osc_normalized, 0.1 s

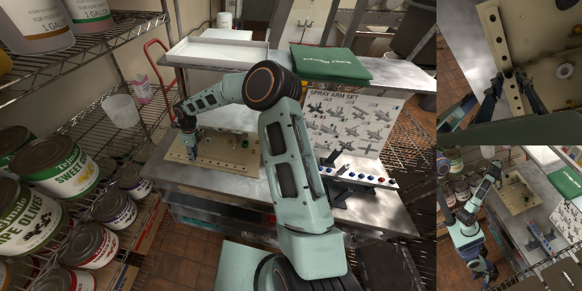R 449 389 45, 0 0 -100, 100 1 0, 34. Base. Camera -4 154 678, 65 16 -75, 24 -97 0

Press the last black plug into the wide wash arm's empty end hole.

[0.000, 0.000, 0.000, 0.000, 0.000, 0.000, 0.51, 0.000, 0.000, 0.000]
